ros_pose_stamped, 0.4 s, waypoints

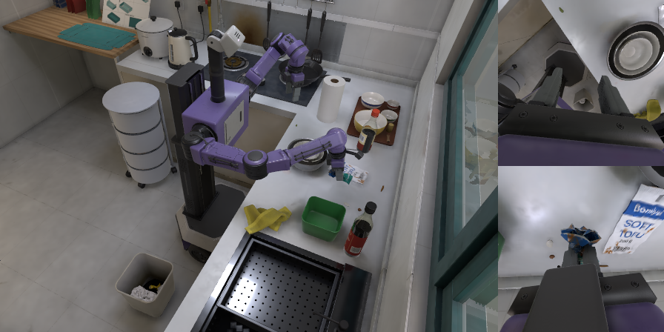R 647 -27 863, 26 5 -96, -19 98 0, 11. L 329 200 1052, 1 0 -100, 71 -70 1, 60. Base. Camera 688 -1099 1899, -29 65 -70, 91 42 2
right_pose: {position: {x: 0.6466, y: -0.0273, z: 0.8634}, orientation: {x: -0.094, y: 0.987, z: 0.012, w: 0.134}}
right_gripper: {position: 0.0111}
left_pose: {position: {x: 0.3286, y: 0.2001, z: 1.0519}, orientation: {x: 0.923, y: 0.385, z: 0.002, w: 0.002}}
left_gripper: {position: 0.0596}
base: {forward: 0.0000, left: 0.0000, turn_left: 0.000}

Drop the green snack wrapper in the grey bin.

right_pose: {position: {x: 0.5311, y: -0.0853, z: 0.9071}, orientation: {x: -0.219, y: 0.954, z: 0.188, w: 0.084}}
right_gripper: {position: 0.0103}
left_pose: {position: {x: 0.3292, y: 0.2001, z: 1.0516}, orientation: {x: 0.923, y: 0.385, z: 0.002, w: 0.002}}
left_gripper: {position: 0.0590}
